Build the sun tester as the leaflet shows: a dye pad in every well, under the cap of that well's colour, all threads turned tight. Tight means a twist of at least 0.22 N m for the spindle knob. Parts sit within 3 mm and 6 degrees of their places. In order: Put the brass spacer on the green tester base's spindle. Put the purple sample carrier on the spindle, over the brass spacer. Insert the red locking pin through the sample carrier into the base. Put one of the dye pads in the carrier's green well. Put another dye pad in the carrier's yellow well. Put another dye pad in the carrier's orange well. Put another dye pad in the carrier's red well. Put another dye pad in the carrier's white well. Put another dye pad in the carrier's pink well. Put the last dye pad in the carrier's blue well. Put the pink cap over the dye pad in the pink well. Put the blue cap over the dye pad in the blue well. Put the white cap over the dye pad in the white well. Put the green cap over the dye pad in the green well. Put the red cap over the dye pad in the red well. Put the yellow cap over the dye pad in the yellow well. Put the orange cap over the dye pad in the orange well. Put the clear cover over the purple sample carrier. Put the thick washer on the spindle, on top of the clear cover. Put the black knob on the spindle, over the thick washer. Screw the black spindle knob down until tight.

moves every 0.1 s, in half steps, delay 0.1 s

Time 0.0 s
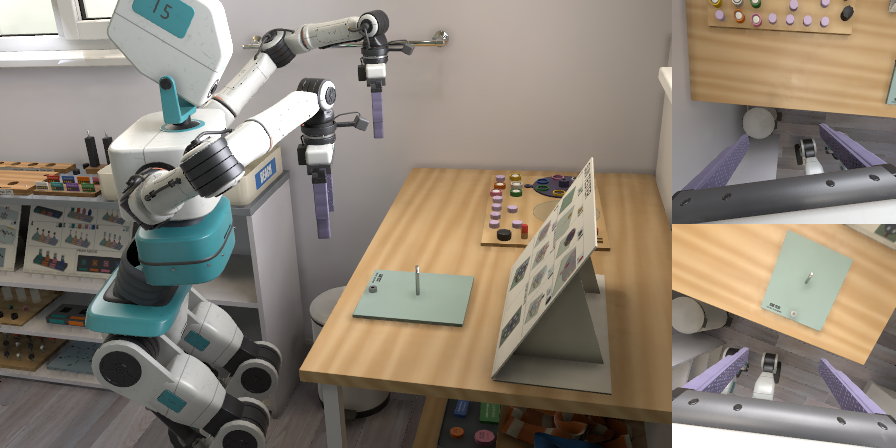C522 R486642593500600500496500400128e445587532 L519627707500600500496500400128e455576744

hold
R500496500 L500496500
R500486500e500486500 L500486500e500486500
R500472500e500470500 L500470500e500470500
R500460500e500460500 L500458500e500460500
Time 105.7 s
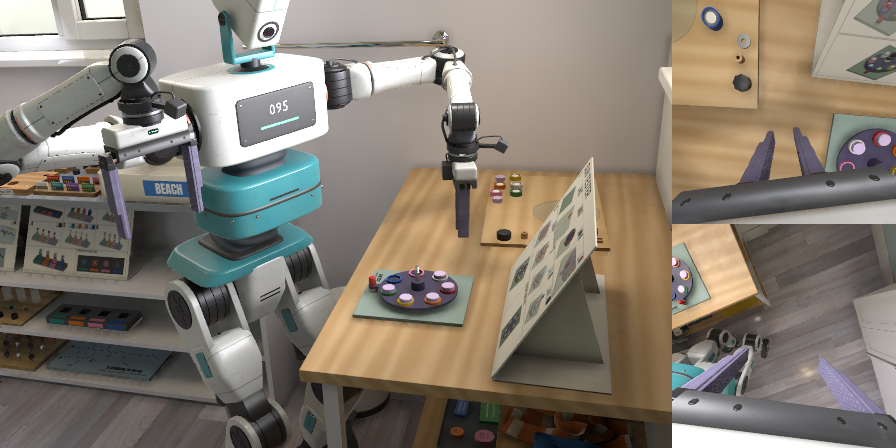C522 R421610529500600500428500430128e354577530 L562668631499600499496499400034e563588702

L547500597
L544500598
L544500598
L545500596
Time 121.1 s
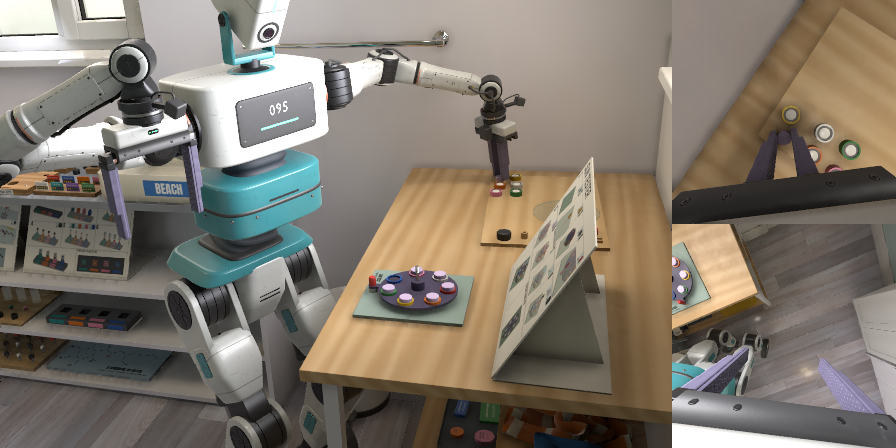C522 R421610529500600500428500430128e354577530 L607677742515599508546500411024e523594742

L488462464
L480466442500502500500
L474472422
L469482408499504502500e493502503
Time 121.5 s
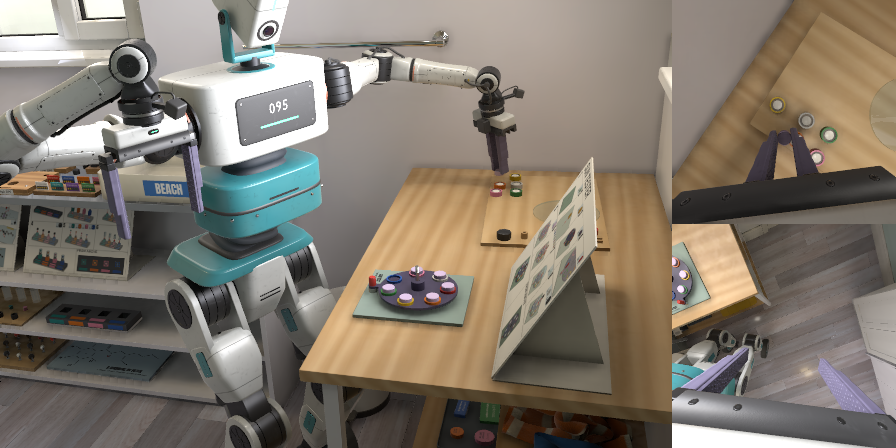C522 R421610529500600500428500430128e354577530 L603669730516598508546500411024e520592743

L466490405
L465496403499502502500
L462500404499504502500
L461500406e516500494
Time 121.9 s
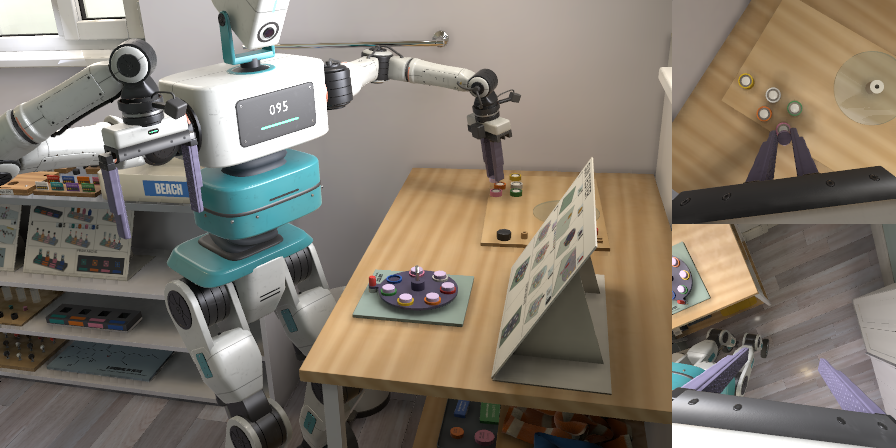C522 R421610529500600500428500430128e354577530 L595668708516598508543501410024e521592743

L459500405497504501500e521508490
L459500405
L458500406499502502500
L454502409499504502500
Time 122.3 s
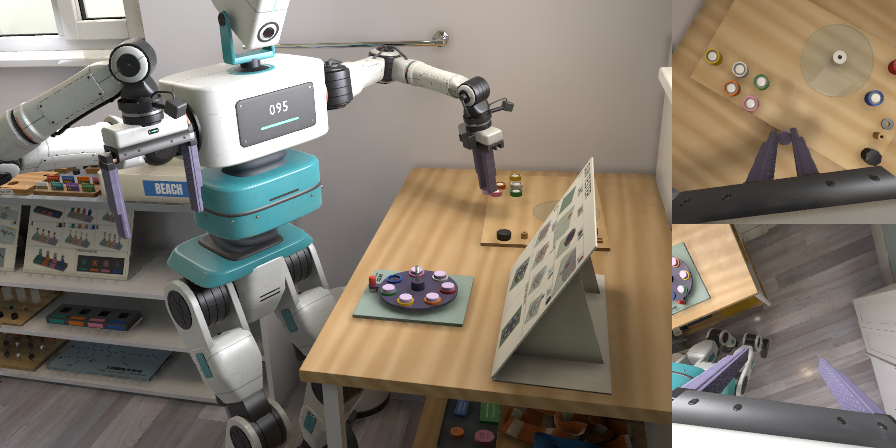C522 R421610529500600500428500430128e354577530 L587668690516598508542500409024e525592741

L454500409
L452500409500502500500
L452500409500504500500
L450500411499504502500
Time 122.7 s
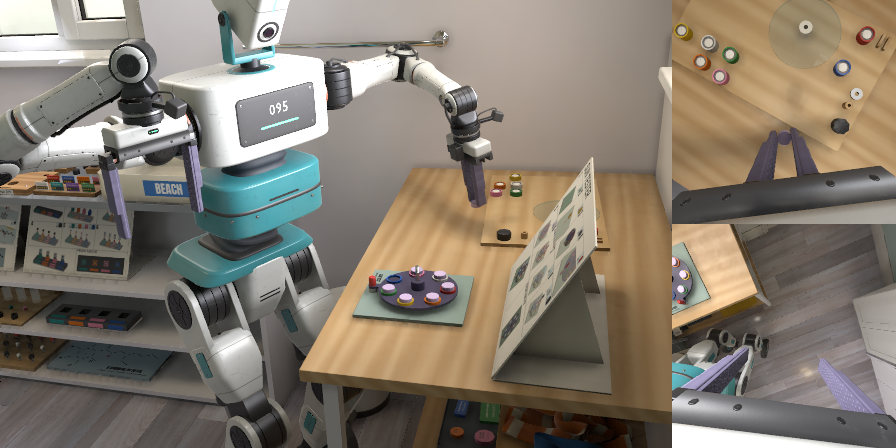C522 R421610529500600500428500430128e354577530 L576668669516598508540500408024e536590735

L448500411
L448500411499502502500
L447500413499504502500
Re500500500 L444500414499504502500e562492411
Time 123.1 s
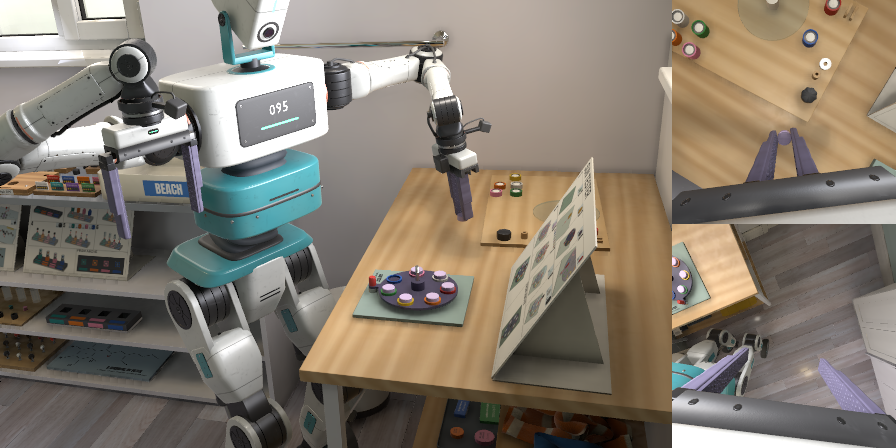C522 R421610529500600500428500430128e354577530 L563668647516598507537501407024e555590717

L444500414498504499500e557490401
L444500414e551492392
L440502416499502502500e542496387
L439500418499504502500e530496384
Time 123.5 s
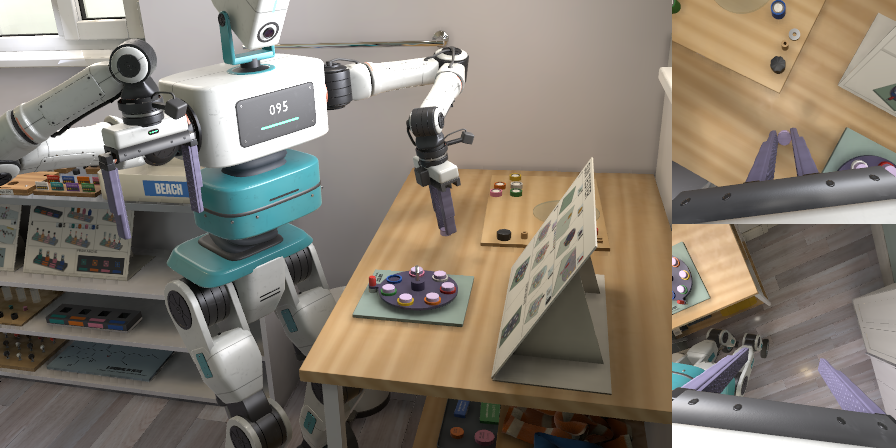C522 R421610529500600500428500430128e354577530 L550668628517598507535501406024e567588692

L439500418e522498385
L438500419499504502500e510502385
L437500421e500504386
L436502423499502502500e491504389
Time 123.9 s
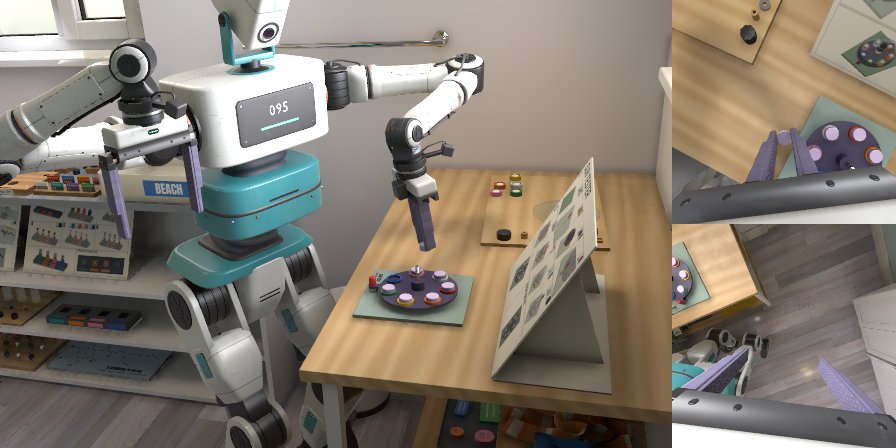C522 R421610529500600500428500430128e354577530 L538668612516598507533501406024e569587671

L438502427497504501500
L444506435
L454508449
L466508461499502502500
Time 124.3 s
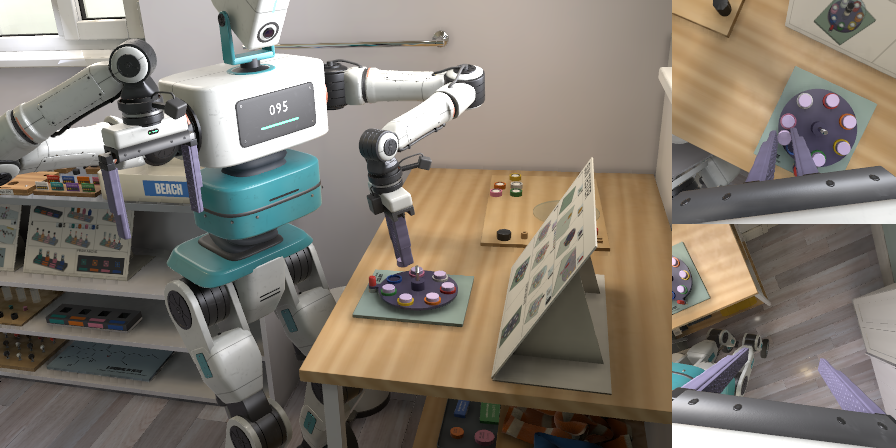C522 R421610529500600500428500430128e354577530 L524669596517598506531500405024e565590644

L479508477
L490508489
L498506496
hold
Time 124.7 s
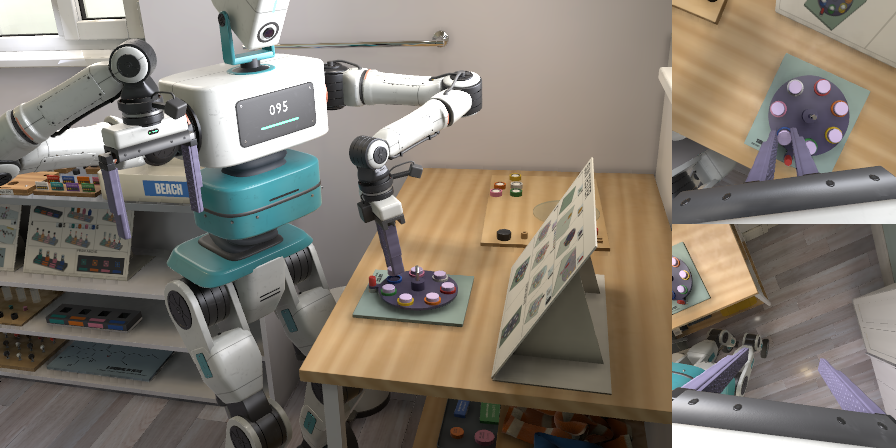C522 R421610529500600500428500430128e354577530 L521671592516599505530500405024e563591640

hold
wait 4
L500504500
L499508502
L499510502
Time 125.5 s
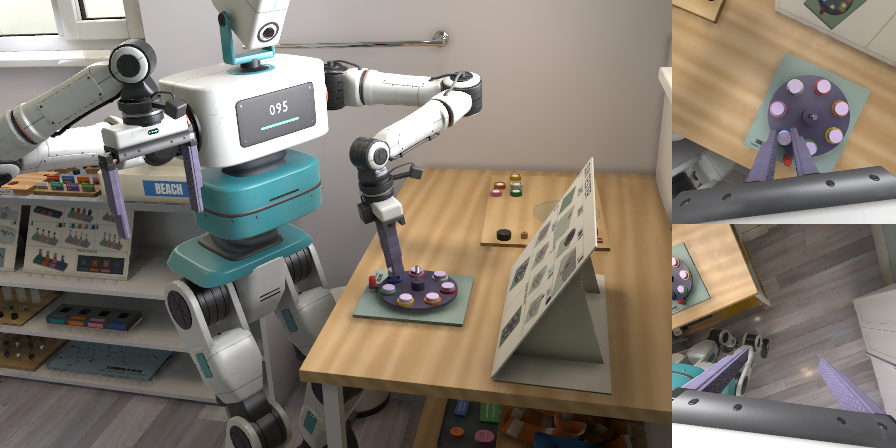C522 R421610529500600500428500430128e354577530 L521671592516599505530500405024e563591640

L500508500
L500508500
L500508500
L501508498
